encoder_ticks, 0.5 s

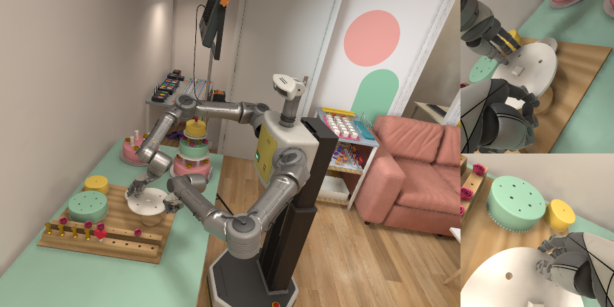R joints 94 22 -94 71 -105 81 -69, 651 28 119, -14 9 -99, 76 -63 -17, 28, tips 26 88 116, 33 128 125, 6 136 133, -21 128 127. L joints 62 63 -65 116 -112 60 -151, 514 145 121, -11 9 -99, -76 63 14, 0, tips 27 -86 102, 31 -116 132, 5 -44 71, -11 -41 64. Torso joints 730. Base. Camera 615 1123 1027, -24 -83 -50, -97 20 15
3117,2302,977,2859,858,2970,1257,28,26,88,116,33,128,125,6,136,133,-21,128,127,2748,2761,1307,3363,770,2732,327,0,27,-86,102,31,-116,132,5,-44,71,-11,-41,64,730,0,0,2048

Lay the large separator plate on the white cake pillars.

3113,2427,981,2860,865,2918,1095,24,26,89,116,33,121,128,6,136,133,-20,122,129,2852,2578,1308,3242,741,2830,438,0,27,-86,102,32,-135,123,6,-43,70,-11,-40,64,730,0,0,2048
